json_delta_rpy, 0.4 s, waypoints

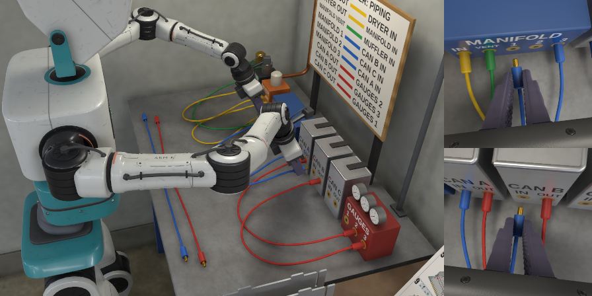R 649 -48 926, 41 15 -90, 0 -99 -17, 14. L 648 207 930, 41 -16 -90, 0 -98 17, 14. Base. Camera 136 -1004 1815, 22 76 -61, 96 -28 0

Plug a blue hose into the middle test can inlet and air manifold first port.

{"right": {"position": {"x": 4.0, "y": 0.4, "z": -10.3}, "rotation": {"roll": 0.0, "pitch": -0.2, "yaw": -0.2}, "grip": 0.00}, "left": {"position": {"x": 5.3, "y": -1.4, "z": -14.2}, "rotation": {"roll": 0.0, "pitch": -0.5, "yaw": -0.5}, "grip": 0.00}, "base": {"forward": -0.1, "left": 0.0, "turn_left": 0.0}}
